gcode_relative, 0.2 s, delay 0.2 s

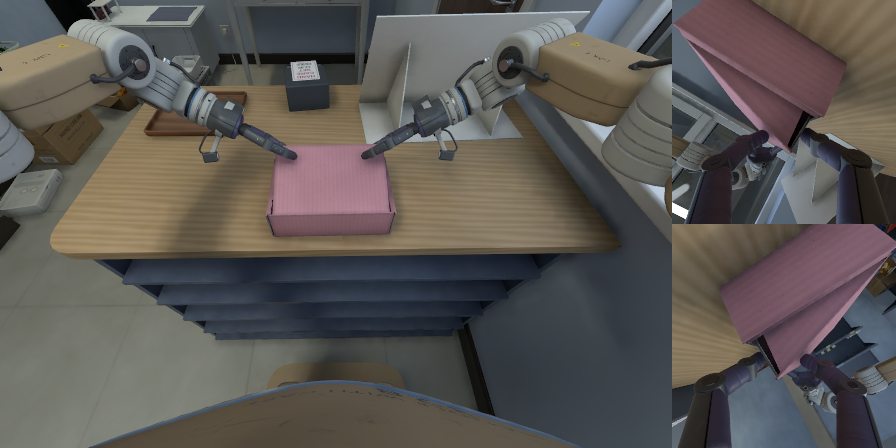R 525 -69 960, -11 85 -52, -83 21 52, 38, tips 0 -28 146, 0 27 147. L 521 94 962, -8 -85 -52, 83 24 -51, 35, tips 0 27 146, 0 -25 146. Base. Head 0 54. Camera 100 0 1311, 58 0 -82, 0 -100 0

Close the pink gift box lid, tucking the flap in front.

T1 G91 G1 X3.0 Y0.3 Z-4.2 A-1.2 B-6.8 C0.4 S22.4
T2 G91 G1 X4.0 Y0.3 Z-3.7 A1.6 B-6.4 C-0.5 S37.8
